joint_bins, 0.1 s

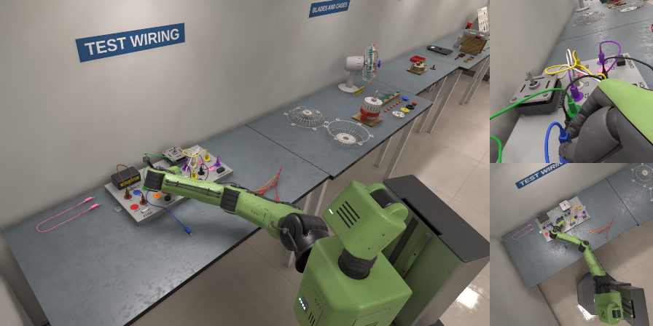R joints 24 62 66 -101 149, 368 -768 61, 26 -69 -68, -96 -29 -7, 1, tips 16 36 124, 16 57 125, 7 45 62, -10 44 55. Torso joints 486. Base. Camera 464 313 957, -31 -73 -61, -94 32 9

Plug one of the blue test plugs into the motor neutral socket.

128 128 127 129 129 0 128 128 128 128 128 128 128 128 128 128 128 128 128 128 128 128
